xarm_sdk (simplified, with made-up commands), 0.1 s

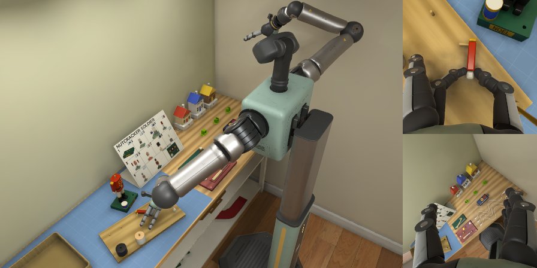R 401 -482 630, 63 -11 -77, -58 -73 -36, 126, tips 0 -75 145, 23 74 147, 0 74 147, -23 74 147. L 488 409 34, 45 31 -84, 56 -83 -1, 10, tips 0 16 144, 23 -89 140, 0 -12 146, -23 -91 138. Base. Camera -367 1024 1366, 48 -60 -64, -80 -60 -4
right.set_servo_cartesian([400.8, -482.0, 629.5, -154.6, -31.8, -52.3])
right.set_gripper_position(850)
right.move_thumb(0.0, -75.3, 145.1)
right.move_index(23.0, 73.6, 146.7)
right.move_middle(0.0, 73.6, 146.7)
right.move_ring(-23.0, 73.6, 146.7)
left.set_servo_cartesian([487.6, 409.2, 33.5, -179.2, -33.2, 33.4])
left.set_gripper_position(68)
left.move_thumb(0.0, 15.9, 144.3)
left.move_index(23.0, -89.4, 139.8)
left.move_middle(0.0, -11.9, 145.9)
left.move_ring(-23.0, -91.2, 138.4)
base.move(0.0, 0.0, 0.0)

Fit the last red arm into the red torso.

right.set_servo_cartesian([401.5, -482.0, 629.3, -154.6, -31.8, -52.3])
left.set_servo_cartesian([488.6, 408.5, 36.9, -179.7, -33.2, 33.6])
left.set_gripper_position(0)
left.move_thumb(0.0, 0.9, 137.3)
left.move_index(23.0, -88.0, 140.3)
left.move_middle(0.0, 10.0, 133.9)
left.move_ring(-23.0, -89.9, 139.5)
